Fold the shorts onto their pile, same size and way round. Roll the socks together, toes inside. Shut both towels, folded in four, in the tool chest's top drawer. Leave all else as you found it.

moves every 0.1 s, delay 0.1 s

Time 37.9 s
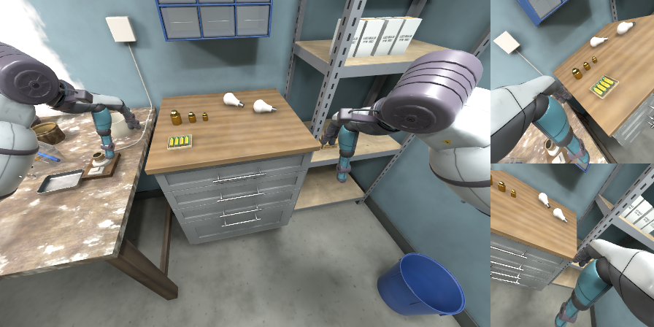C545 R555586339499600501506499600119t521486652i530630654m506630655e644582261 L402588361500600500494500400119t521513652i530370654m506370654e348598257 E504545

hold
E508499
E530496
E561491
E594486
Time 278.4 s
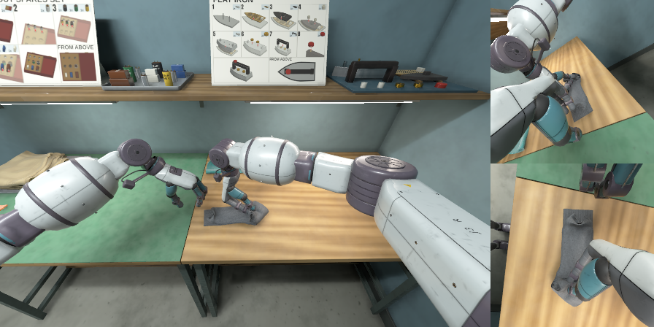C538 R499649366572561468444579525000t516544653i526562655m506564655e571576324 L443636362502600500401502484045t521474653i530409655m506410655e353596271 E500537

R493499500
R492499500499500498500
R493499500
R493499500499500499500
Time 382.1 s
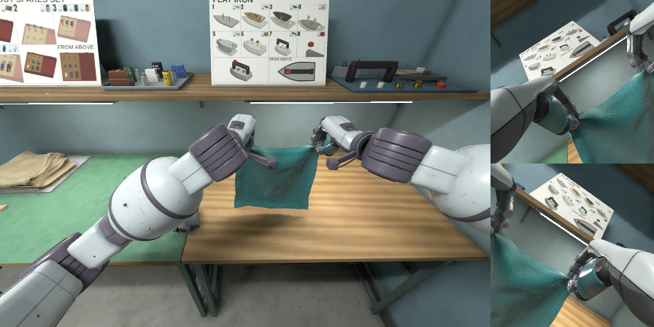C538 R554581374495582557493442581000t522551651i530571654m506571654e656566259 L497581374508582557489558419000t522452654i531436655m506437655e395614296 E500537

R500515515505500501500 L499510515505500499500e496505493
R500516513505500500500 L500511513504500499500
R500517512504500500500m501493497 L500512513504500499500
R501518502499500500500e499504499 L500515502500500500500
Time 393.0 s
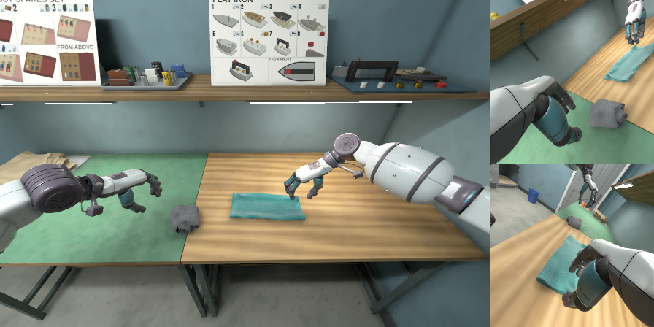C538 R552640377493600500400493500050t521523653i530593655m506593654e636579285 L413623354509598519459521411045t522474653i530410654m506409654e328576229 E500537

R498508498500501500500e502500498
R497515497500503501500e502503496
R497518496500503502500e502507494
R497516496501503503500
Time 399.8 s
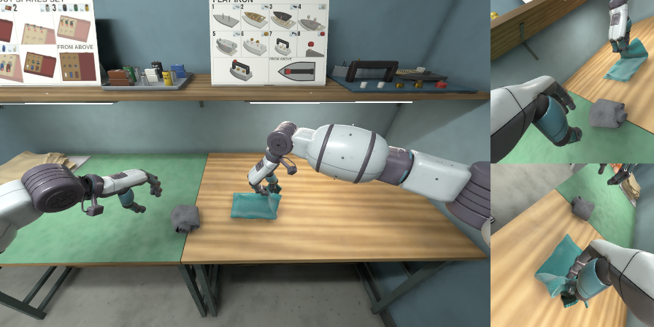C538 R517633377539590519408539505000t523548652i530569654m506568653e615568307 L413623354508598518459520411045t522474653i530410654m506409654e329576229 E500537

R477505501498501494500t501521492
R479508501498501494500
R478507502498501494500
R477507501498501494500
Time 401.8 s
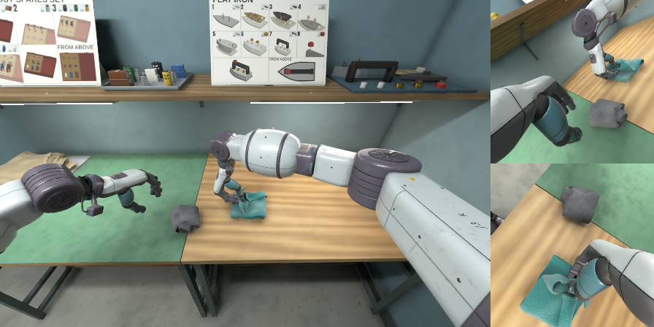C538 R490647379562579499421562505000t523548652i530569654m506567653e571572325 L413623354509598519459521411045t522474653i530410654m506409654e328576229 E500537

R504497500t499485501i500514501m500515502
R504497500t499483501i500514500m500514501
R503497500t499495501i500502500m500500501
R503497499t500499500i500499500m500499500
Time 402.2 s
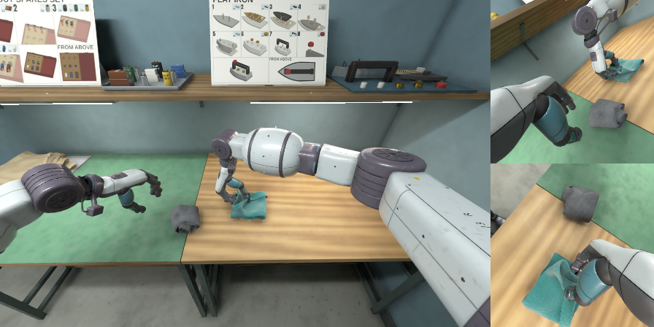C538 R491645379562579498421562505029t521534653i530582654m506583655e573571325 L413623354509598519459521411045t522474653i530410654m506409654e328576229 E500537

R503498499t500499500i500501500m500501499
R503498500t500494500i500507500m500507499
R503497500t500490500i500510500m500510500
R503497500t500489500i500511500m500511500
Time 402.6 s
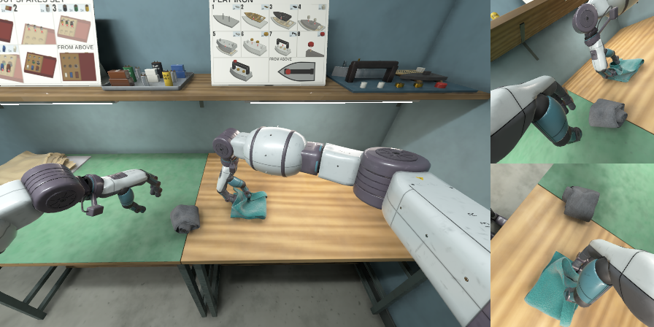C538 R493644379562579499421562504033t521532653i530585654m506585654e574571325 L413623354509598519459521411045t522474653i530410654m506409654e328576229 E500537

R504497500t500488500i500511500m500511500
R504497500t500491500i500508500m500508500
Rt500501500i500499500m500499500
R495498501500500503500t501500500i500499500m500499500
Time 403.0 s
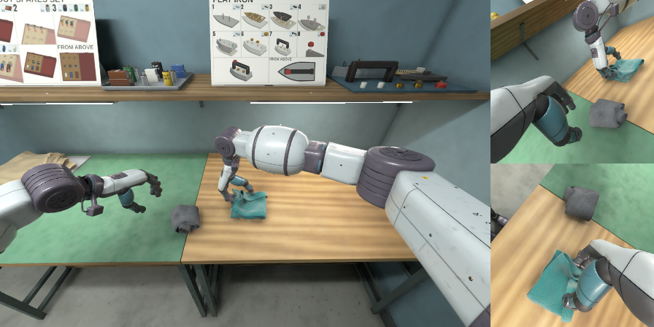C538 R494643379562579499421562505057t521519653i530596654m506596654e576570324 L413623354509598519459521411045t522474653i530410654m506409654e328576229 E500537

R488498501500500506500t500497500i500503500m500503500
R486498501500500507500t500493500i500507500m500507500
R486498500501500507500e502501500
R490492500502499510500
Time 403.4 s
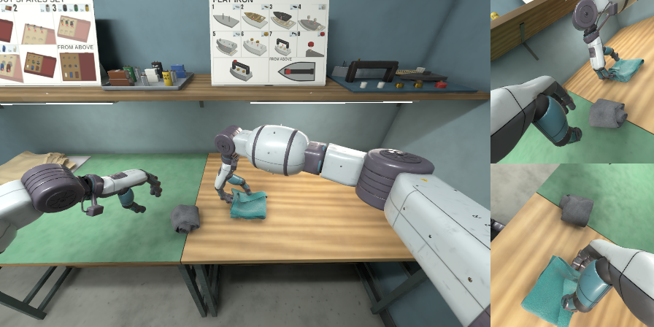C538 R489642379555584499417555505063t521517653i530599655m506600654e576571324 L413623354509598519459521411045t522474653i530410654m506409654e328576229 E500537

R494486500503499512500
R496485500503499514500
R497486499503499514500
R497486500504499514500
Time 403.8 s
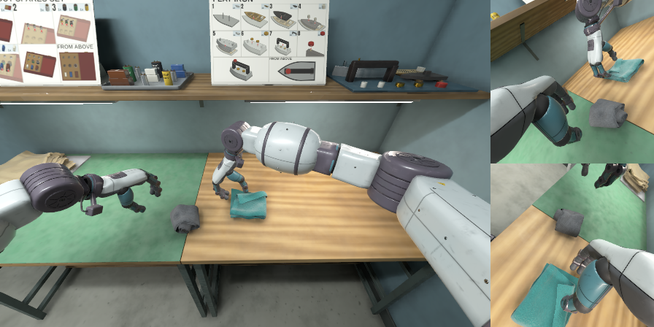C538 R485637379539592503408539505066t521515653i530601655m506601654e582572322 L413623354509598519459521411045t522474653i530410654m506409654e328576229 E500537

R496486500504499513500
R497492500502499508500
hold
hold
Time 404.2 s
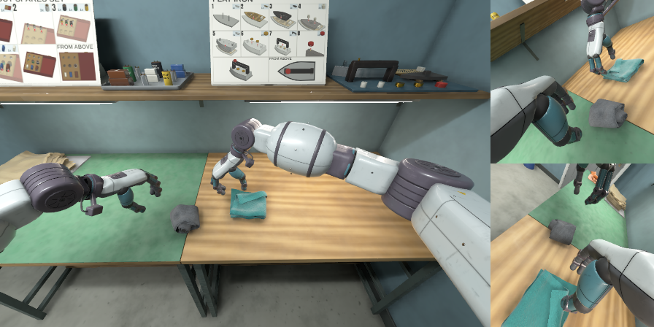C538 R483632379524597508403524505066t521515653i530601655m506601654e590575319 L413623354509598519459521411045t522474653i530410654m506409654e328576229 E500537

R500501500
hold
hold
R518500498500500503500t500505500i500496500m500497500 L517501505500498500500t500495500i500503500m500503500
R535500497500500506500i500495500m500495500e536503483 L534502510499496500500t500494500i500504500m500505500
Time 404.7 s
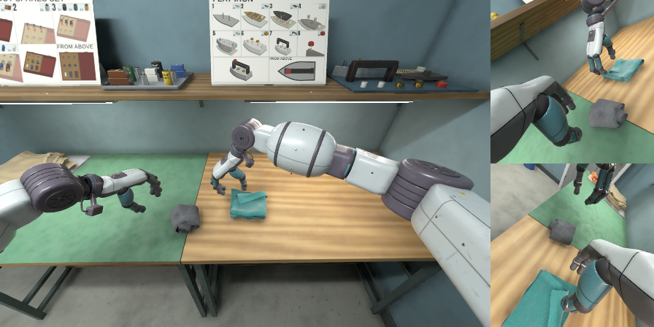C538 R483632379525597508403524505066t521515653i530601655m506601654e591575318 L413623353509598519459521411045t522474653i530410654m506409654e328576229 E500537

R544500498499500507500i500495500 L543502512498495501500i500504500
R543499498499500507500t500504500i500499500m500499500 L543500512498495502500t499500500i500501500m500501500
R542500497499501507500t501510499i500495499m500498499 L542501511498495501500t500495499i500503500m500501500
R540499496500500507500t500499500i500499500m500499500 L540501511499495501500t500499500i500501500m500501500
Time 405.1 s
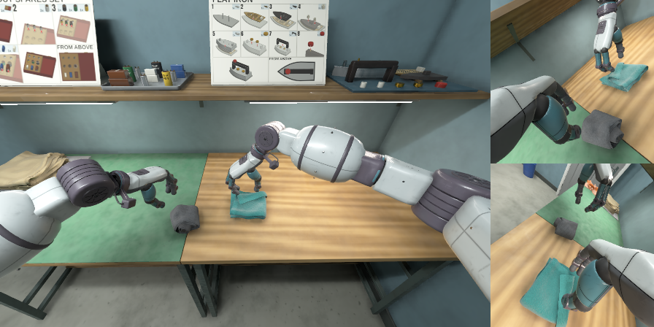C538 R499633378516599507401515505056t521520653i530596655m506597654e606577310 L428624358507598517465518408035t522469653i530413654m506414654e338594242 E500537

R541499496500500507500t500498500e535503474 L540501511499495501500t500498500m500501500
R541500497499500507500e532501475 L541502512499495501500t500493499i500505499m500503499
R540502498499500506500e528501476 L543504512498494501500t500499500i500501500m500501500
R537503499499500506500 L543507512498494501500t500502500
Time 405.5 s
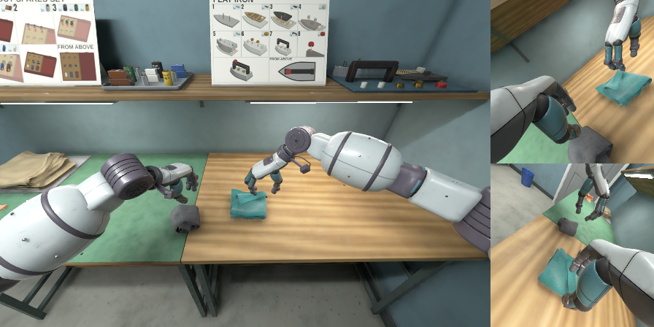C538 R517632376505600507400504505054t521521653i530595654m506596654e622579299 L446624363505599515472516405031t521466653i530415654m506415654e353608258 E500537

R535503499499500506500 L543508512499494501500
R535504499498500505500 L543509511499494501500e540517531
R536503499498500505500 L543508511499495500500
R536503499499500506500 L543509511498495500500
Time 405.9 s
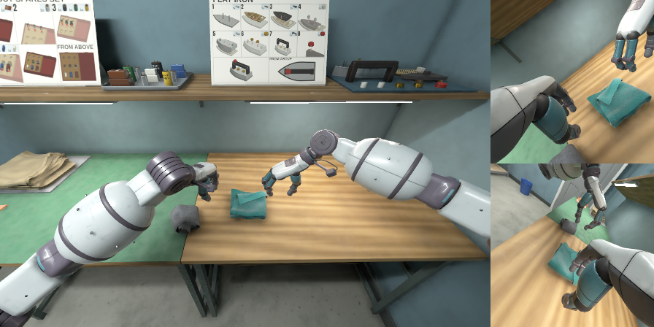C538 R532634376496600506400496505055t521521653i530595655m506596654e632581289 L465628368503599513481513403032t521468653i530416654m506416654e371618273 E500537

R535504498499500506500 L544509511498494501500
R534504499499500505500e514499483 L543509511499495501500
R527504500499500504500 L535510508499496500500
R519504500499500503500 L527513505499497500500
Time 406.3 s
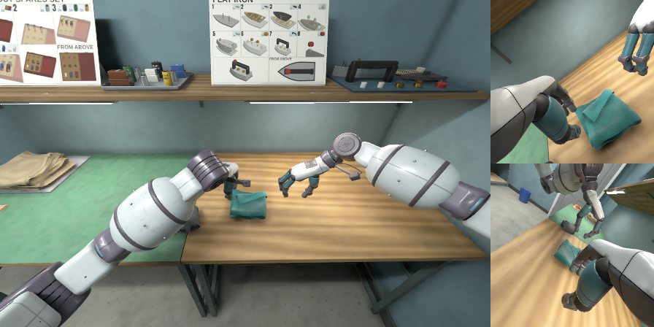C538 R547635375487599504401487505055t521521653i530595655m506596654e638582281 L484632373501599510489510401032t521468653i530416654m506416654e390623284 E500537

R515504500498500503500 L524515503500498500500
R516503500498500503500 L524515503500498500500
R516504500499500503500 L525515503499498500500e522505507
R515505500499500502500 L524515503499498500500e520504507
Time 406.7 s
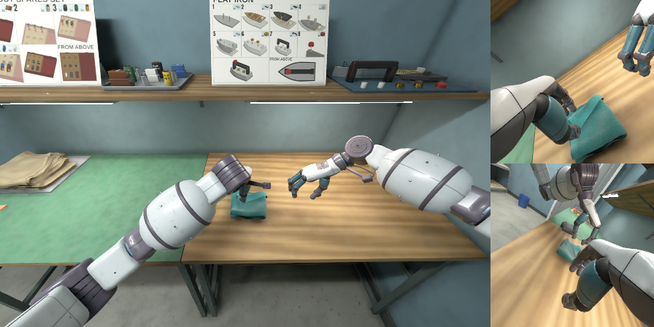C538 R555636375482598502402482505055t521521653i530595655m506596654e641583277 L495638375501600509493509401032t521468653i530416654m506416654e402627287 E500537

R509503500 L514513502
L505512500
R499499500500500500500 L499511500
L498511500
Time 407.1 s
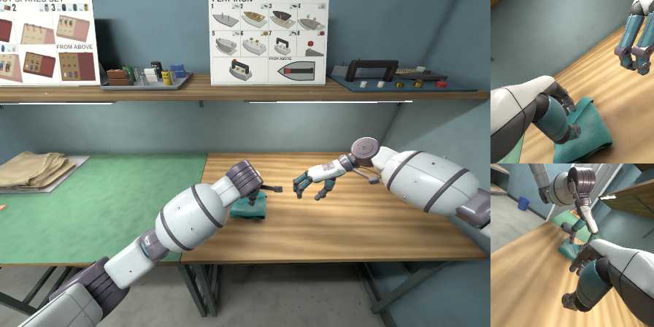C538 R558637375480598501402480505055t521521653i530595655m506596654e641583276 L502644376500600508494508400032t521468653i530416654m506416654e407628288 E500537

L499512500
L501512500
L500512500
L500510500
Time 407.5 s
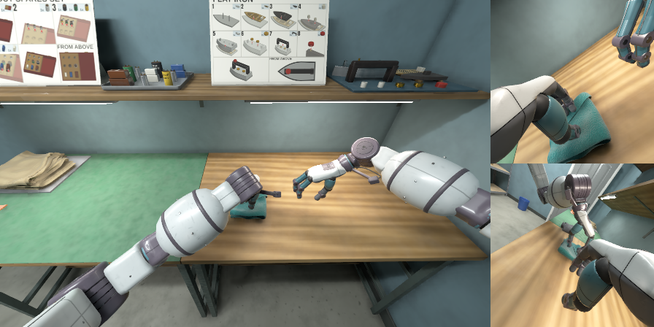C538 R558637375480598501402480505055t521521653i530595655m506596654e641583276 L502649376501600508494508400032t521468653i530416654m506416654e407630286 E500537

L500507500
L500503500
hold
hold
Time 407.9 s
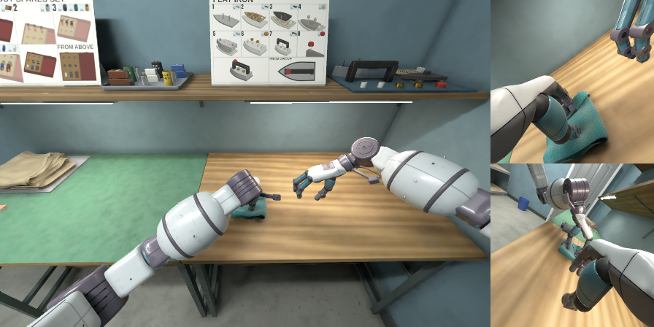C538 R558637375480598501402480505055t521521653i530595655m506596654e641583276 L502651376501600508494508400032t521468653i530416654m506416654e407631285 E500537

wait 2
L500502501t500504501i500497501m500497501
L500502503499499501500
L500502504t500507500i500493500m500493500
L500502504499500500500t500503500i500496500m500496500
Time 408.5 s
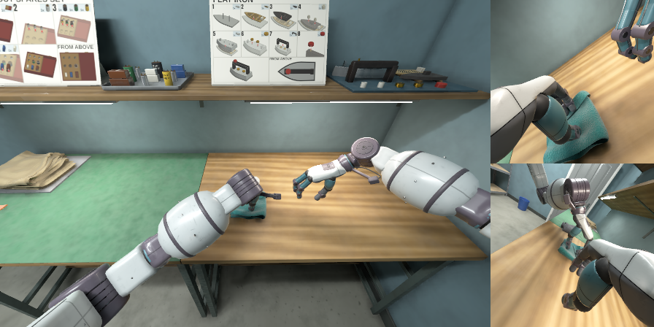C538 R558637375480598501402480505055t521521653i530595655m506596654e641583276 L502651376500600507495507400035t521470654i530415655m506415654e407631286 E500537

L500502504t500506500i500493500m500493500
L500501504499500500500
L500501504t500508500i500491500m500491501
L500502505499500500500t500505500i500494500m500494501
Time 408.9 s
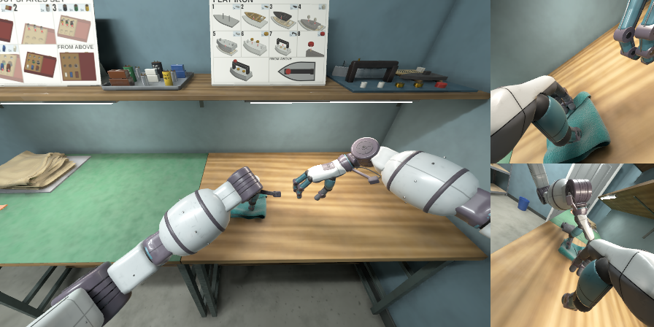C538 R558637375480598501402480505055t521521653i530595655m506596654e641583276 L502651378500600506495506400045t521475653i530409655m506409654e408631287 E500537

L500502504498500500500t500508500i500492500m500492501
L500502504
L500502504499500500500t500510500i500490500m500490500e500496504
L500502504499500500500i500493500m500493500
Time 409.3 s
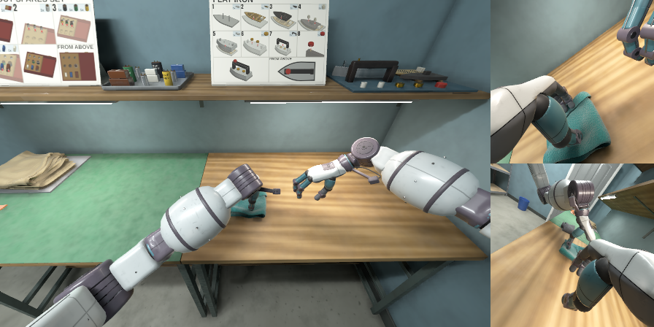C538 R558637375480598501402480505055t521521653i530595655m506596654e641583276 L502651379500600505495505400055t521479653i530404654m506404654e409630288 E500537

L500502504499500500500t500511500i500490500m500490500
L501502504498500500500
L501502505t500511500i500489500m500491501
L501503505
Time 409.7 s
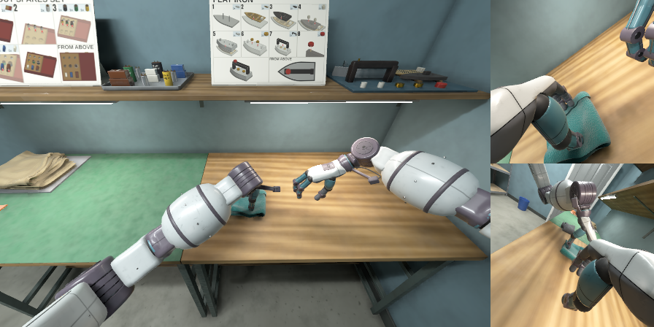C538 R559637375480598501402480505055t521521653i530595655m506596654e641583276 L502651381500600503495503400069t521486653i530398654m506396654e409629289 E500537

L500503504498500500500t501511500i500489500m500492501
L500503503t501510499
L500503504498500500500t501513499i500488499m500491500
L500503504498500500500t500510499i500489499m500492500
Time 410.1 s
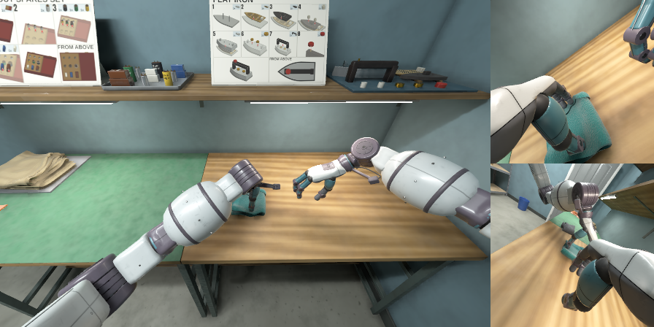C538 R558637375480598501402480505055t521521653i530595655m506596654e641583276 L502652382500600501495501400084t522495653i529391655m506389655e410628291 E500537

L500504504498500500500t500513499i500486499m500489499
L500504504498500500500i501491499
L500502504498501500500t500510499i501493500m500492499
L501500503498501500500t500508499i500501501m500499500
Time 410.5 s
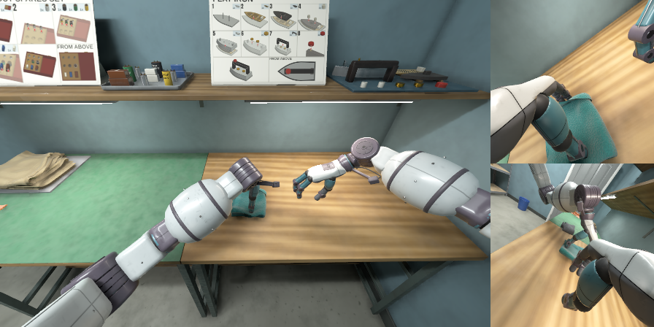C538 R558637375480598501402480505055t521521653i530595655m506596654e641583276 L502652384500600498495498400111t522508652i530375653m506377654e412627292 E500537

L501500503t500508499
L500501503i500503501m500501501
L500501503500500500500t500504499i500499500m500498500
L500500503499500500500t500501500m500498500
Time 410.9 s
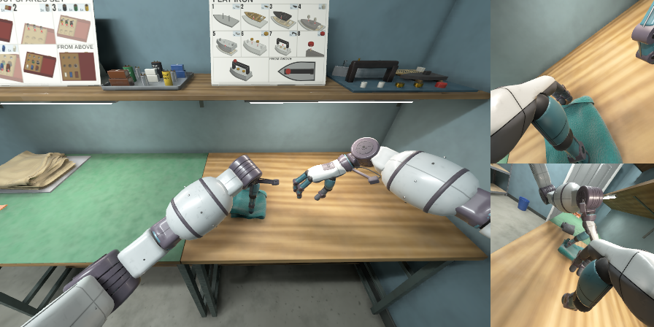C538 R558637375480598501402480505055t521521653i530595655m506596654e641583276 L502653385500600497494497400117t522515651i530377655m506377654e412627292 E500537

L501500504t500502499i500497500m500496500
L500501504t500500499i500497500
Lt500498500
Lt500497501i500499500
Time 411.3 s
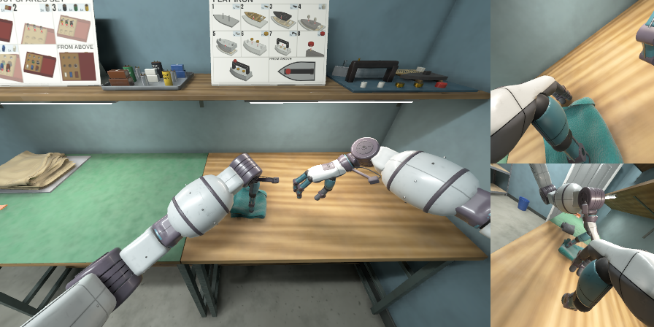C538 R558637375480598501402480505055t521521653i530595655m506596654e641583276 L502653387500600496494496400119t522517650i530373654m506373654e413626293 E500537

Lt500495501
Lt500495501
Lt500494501
Lt500493502
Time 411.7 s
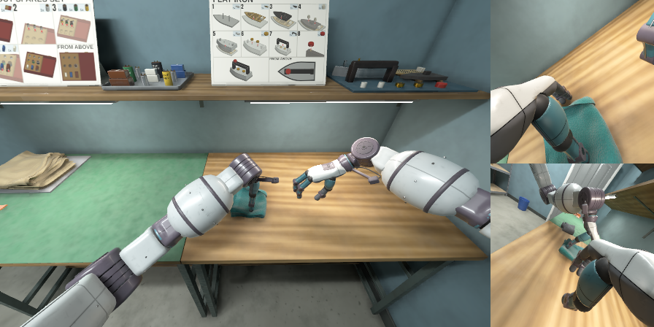C538 R558637375480598501402480505055t521521653i530595655m506596654e641583276 L502653387500600496494496400119t522512651i530373654m506373654e413626293 E500537

hold
hold
hold
hold
hold
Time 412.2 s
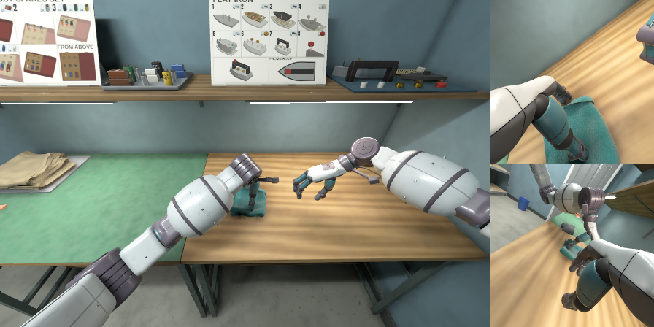C538 R558637375480598501402480505055t521521653i530595655m506596654e641583276 L502653387500600496494496400114t522507653i530373654m506373654e413626293 E500537

hold
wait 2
L500494500t500494502i500502500m500502500
L500488500501502500500t500492501i500506500m500505500
L500485500502503500500t500494500i500508500m500509500
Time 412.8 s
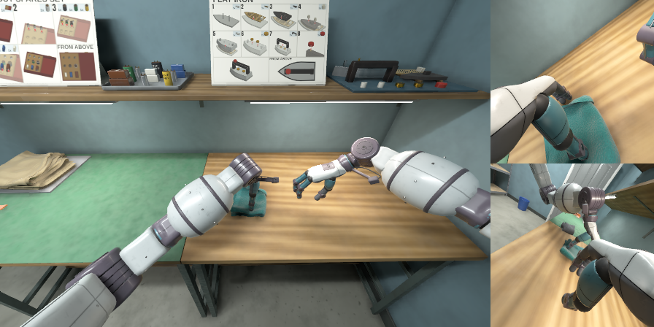C538 R558637375480598501402480505055t521521653i530595655m506596654e641583276 L502652386500600496494496400113t522506653i530373654m506373654e413626294 E500537

L500485499502502500500t499498499i500510500m500511500
L501484499502502500500t499498499i500505500m500505500
L501485500502502500500t500495500i500505500m500505500
L502491499501503500500t500492500i500506500m500506500
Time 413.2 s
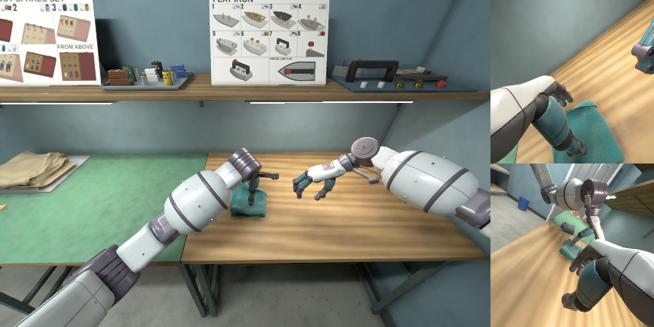C538 R558637375480598501402480505055t521521653i530595655m506596654e641583276 L502644386500600499490499400095t521499653i530384655m506384654e412624295 E500537

L505497498500504500500t500490500i500510500m500510500e497496502
L506500497500504500500t500489500i500511500m500511500
L506500498500503500500t500489500i500511500m500511500
L506501497500503500500t500490500i500511500m500511500
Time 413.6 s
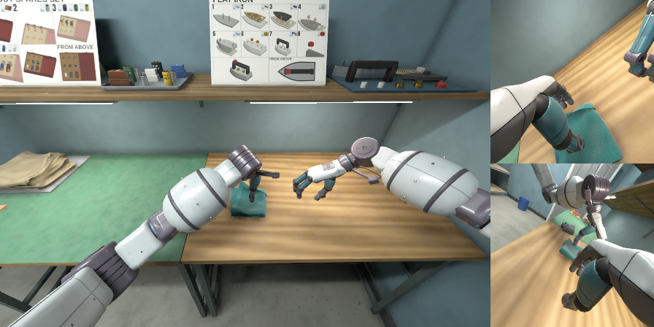C538 R559637375480598501402480505055t521521653i530595655m506596654e641583276 L504643386500600500486500401076t521490653i530394655m506393654e411623296 E500537

L506500497500504499500t500490500i500511500m500511500
L506500497500504499500t500491500i500511500m500511500
L505500498500503500500t500491500i500506500m500510500
L506499498500503500500t500493500i500505500m500505500
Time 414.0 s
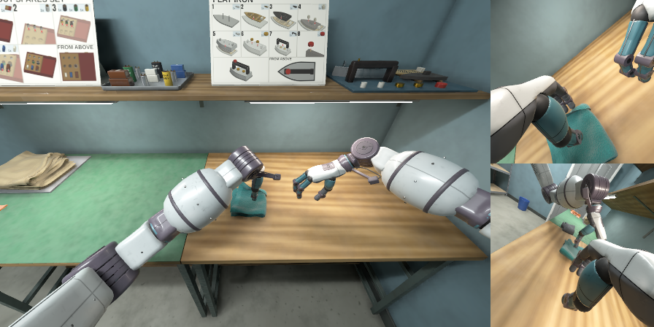C538 R558637375480598501402480505055t521521653i530595655m506596654e641583276 L507643385500600500480500402051t521478653i530407655m506407654e411623296 E500537

L506499498500504500500t500498500i500504500m500504500
L506500497500504500500t500497500
L506500497500503500500t500496499i500503499m500503499
L506500498500503500500t500499500i500501500m500501500
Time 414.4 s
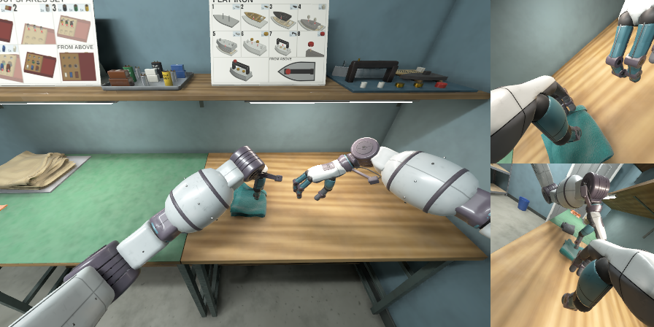C538 R558637375480598501402480505055t521521653i530595655m506596654e641583276 L509643384500600500475500403039t521472653i530413655m506413654e412623296 E500537

L506500498500504500500t500498500i500502500
L506500497500504500500t500501501i500499501
L506499497500503500500
L506499498500503500500t500501500i500499500
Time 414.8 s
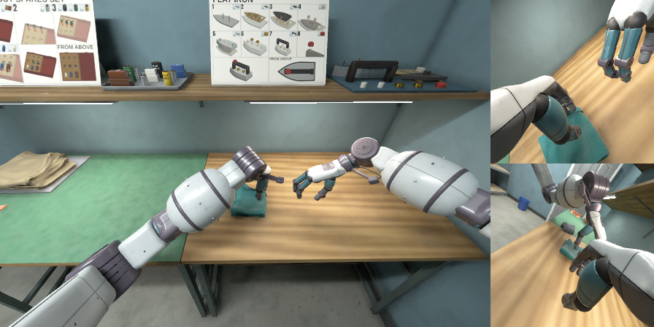C538 R558637375480598501402480505055t521521653i530595655m506596654e641583276 L512643382500600500470500405035t521470653i530415655m506414654e413623297 E500537

L506501498500504500500
L503507499
L501512500
L500515500
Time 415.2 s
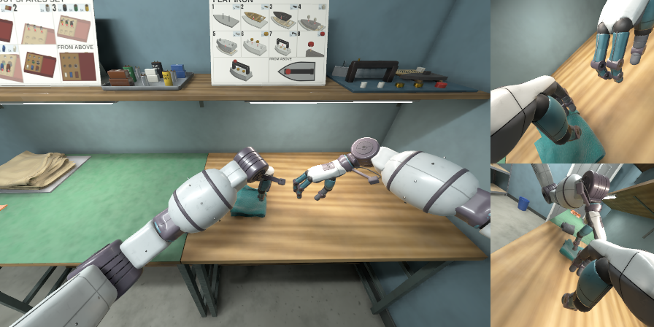C538 R558637375480598501402480505055t521521653i530595655m506596654e641583276 L514644382499600500466500406036t521471653i530414655m506414654e413623297 E500537

L500516500
L500516500
L499514500e497503496
L499509500m500499500e497501498
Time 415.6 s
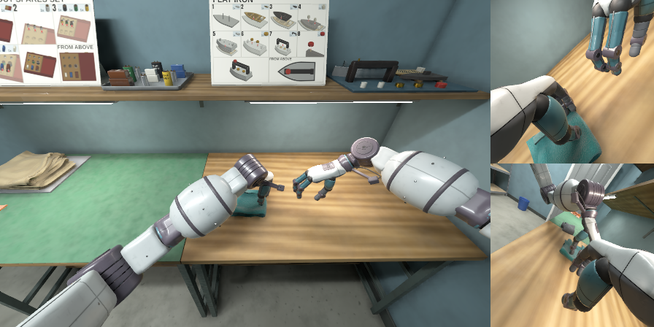C538 R558637375480598501402480505055t521521653i530595655m506596654e641583276 L514650382500600500466500406036t521471653i530414655m506414654e414625294 E500537

hold
hold
L500504500
Lt500499500
Lm499499501
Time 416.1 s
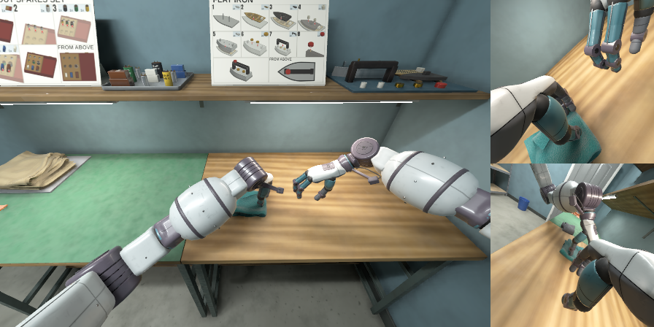C538 R558637375480598501402480505055t521521653i530595655m506596654e641583276 L514652382500600501466501406036t522471653i530414655m506414654e413625294 E500537

hold
Lt500502500i501498500m499497502
L500504501t499503500i501496500m500495501
L500504503498500500500i501497500m500496501
L501504504t500506500i500494500m500492501
L501503504498500500500t500503500i500497500m500494502
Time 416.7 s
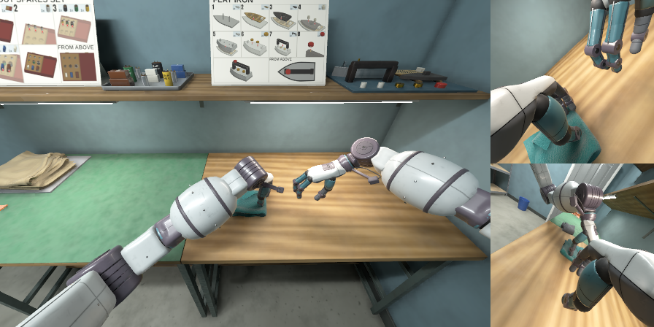C538 R558637375480598501402480505055t521521653i530595655m506596654e641584276 L514652383500600500465500406040t521472653i530411654m506413654e413625295 E500537

L501503504t500506500i499493500m500490502
L501504504498500501500t500504500i499496500
L501504504t500508500i499493500m500487502
L501504504498500500500t500506500i500496500m500489502
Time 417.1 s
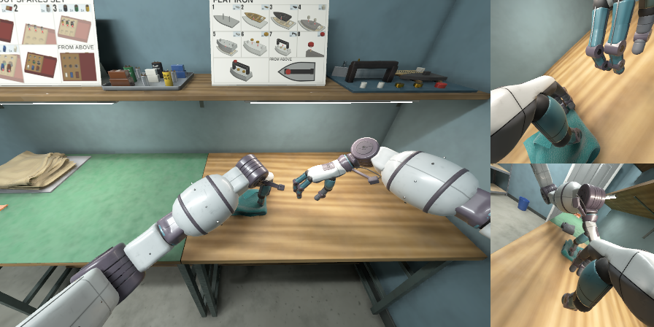C538 R559637375480598501402480505055t521521653i530595655m506596654e641584276 L515652384499600498466498406048t521476653i530407654m506410654e415624296 E500537

L501504503498500500500t501509500i500493500m500486501
L501504504i500496500
L501505504498500500500t501509500i500493500m500485501
L502505504
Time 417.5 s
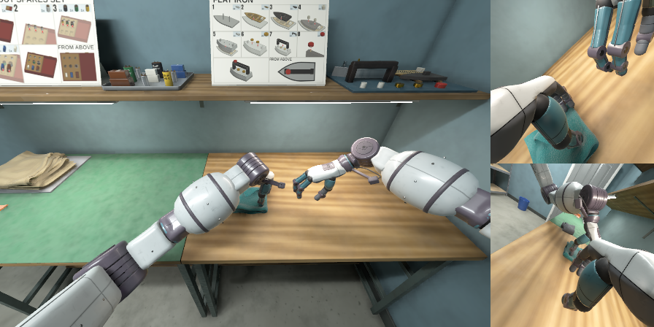C538 R559637375480598501402480505055t521521653i530595655m506596654e641583276 L515652385499600497466497406061t521483653i530401654m506402654e416624297 E500537

L502505504498500501500t500509500i501493500m501485501
L501505504497500501500
L501505504t501510500i500493500m501484501
L501506504i500495500
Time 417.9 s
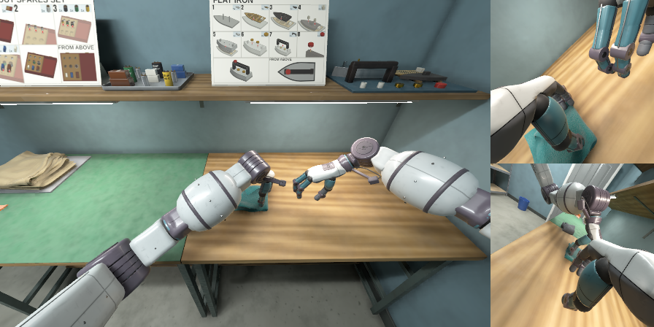C538 R559637375480598501402480505055t521521653i530595655m506596654e641584276 L516652386498600496466495406075t521490653i530394654m506395653e418623298 E500537

L501506504498500500500t501509499i500493500m500484501
L501506504m500485501
L501506504497500501500t500508500i500493500m500483501
L501506504t499507500m499485501
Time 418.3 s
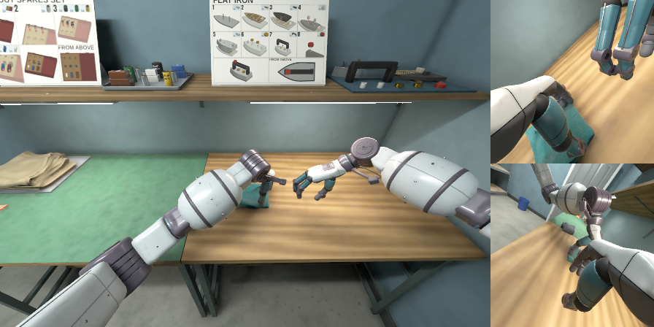C538 R559637375480598501402480505055t521521653i530595655m506596654e641584277 L516652388498600495466495406092t522499652i530387654m506386653e419622299 E500537

L501507504t499504500m499485500
L501507504t499499500m499488500
L501507504t500499501i500499500m500488500
L501507504t500500501i499498501m500491501
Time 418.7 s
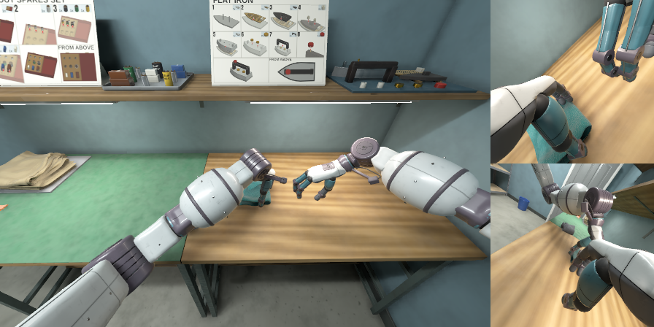C538 R559637375480598501402480505055t521521653i530595655m506596654e641584277 L517652389497600495466495406104t521503652i530382654m505375654e420622300 E500537

L501507503t500503500i499496500m500491500
L501507503t500502500i499497500m500494500
Li500498500m501496500
Lm501499501
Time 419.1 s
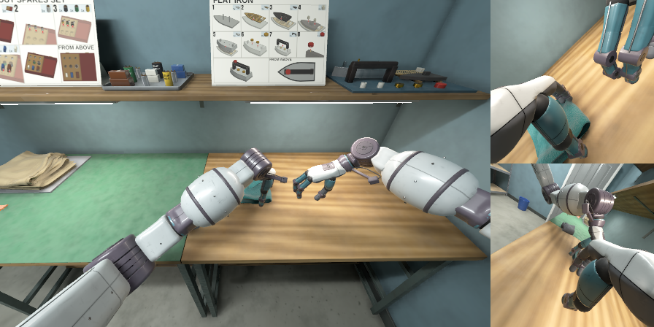C538 R559637375480598501402480505055t521521653i530595655m506596654e641584277 L517652390498600496466495406110t521505653i529378655m505371654e421622300 E500537

Lm501501501
Lm501502501
L500506501t500498500m501500501
L500496500498501500500t500497500i500504500m500506501
L499486499500501499500
L499478499502500498500
